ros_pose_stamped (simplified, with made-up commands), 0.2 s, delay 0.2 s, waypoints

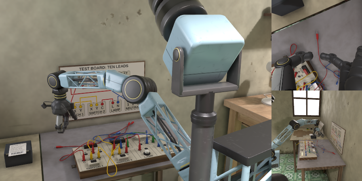R 842 278 935, 5 -4 -100, 82 -57 6, 20, tips 0 -23 158, 30 125 157, 0 20 160, -30 122 159. Camera -469 645 1519, 82 -51 -27, -53 -85 0
pose: {position: {x: 0.8416, y: 0.2779, z: 0.9349}, orientation: {x: 0.886, y: 0.462, z: 0.014, w: 0.028}}
gripper: {position: 0.0196}
thumb: {thumb_x: 0.0000, thumb_y: -0.0229, thumb_z: 0.1581}
index: {index_x: 0.0303, index_y: 0.1248, index_z: 0.1569}
middle: {middle_x: 0.0000, middle_y: 0.0199, middle_z: 0.1600}
ring: {ring_x: -0.0303, ring_y: 0.1224, ring_z: 0.1591}

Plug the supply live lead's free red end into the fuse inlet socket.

pose: {position: {x: 0.8652, y: 0.2962, z: 0.8702}, orientation: {x: 0.859, y: 0.511, z: 0.019, w: 0.029}}
gripper: {position: 0.0200}
thumb: {thumb_x: 0.0000, thumb_y: -0.0232, thumb_z: 0.1580}
index: {index_x: 0.0303, index_y: 0.1249, index_z: 0.1573}
middle: {middle_x: 0.0000, middle_y: 0.0205, middle_z: 0.1599}
ring: {ring_x: -0.0303, ring_y: 0.1253, ring_z: 0.1562}
